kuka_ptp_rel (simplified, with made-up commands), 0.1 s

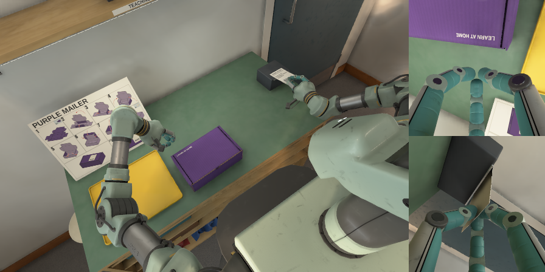R joints 50 72 -93 96 -25 -60 147, 568 -533 913, 95 -27 -17, 18 -1 98, 0, tips 0 -8 146, 5 3 146, -5 3 146. L joints 62 24 -47 79 113 -117 23, 584 105 958, 2 -40 -91, -53 77 -35, 6, tips 0 11 146, 10 -6 147, -9 -6 146. Torso joints 409. Base. Camera 51 164 1670, 54 -21 -82, -53 -84 -13

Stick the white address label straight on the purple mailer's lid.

R: PTP_REL {A1 0.47, A2 0.73, A3 1.01, A4 4.63, A5 3.84, A6 -2.81, A7 -3.33}
R: GRIP(22.2)
L: GRIP(6.4)
